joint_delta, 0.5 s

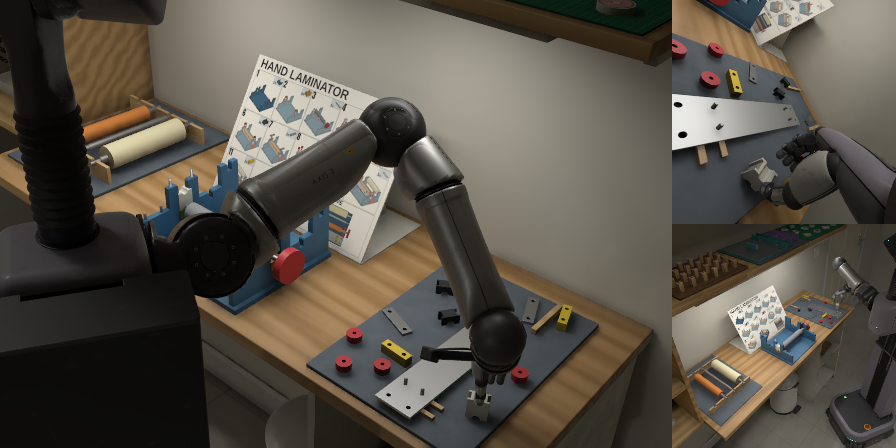R joints 149 59 -105 110 -80 75 33, 8 -537 924, 0 0 -100, 83 -56 0, 33, tips 12 16 105, 17 62 106, 3 62 105, -11 62 102. Torso joints 816. Base. Camera -783 -41 1779, 80 -27 -54, -30 -95 2

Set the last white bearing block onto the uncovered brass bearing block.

R505530521486519482479499t500500500i500500500m500500500r500500500 B500500500
